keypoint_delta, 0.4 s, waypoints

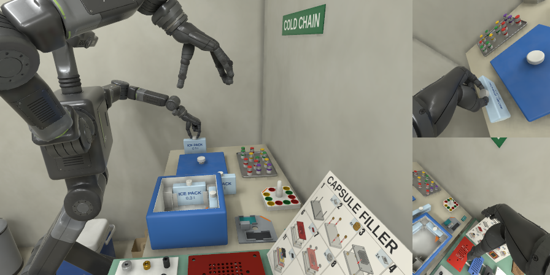R -12 98 636, 0 100 0, 97 0 24, 96, tips 15 -12 123, 21 106 124, 4 106 125, -13 107 122, -28 104 102. L -97 514 1345, 0 100 0, -100 0 -1, 10, tips 15 -28 124, 15 -61 125, 6 -44 68, -10 -40 60, -21 -39 54. Base. Camera 628, -2 36 93, 100 6 0

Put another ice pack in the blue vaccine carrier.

R499500500t500500500 L491444437511499504491499497t501484496i502514495m500500496r500499497l500499497 B500500500
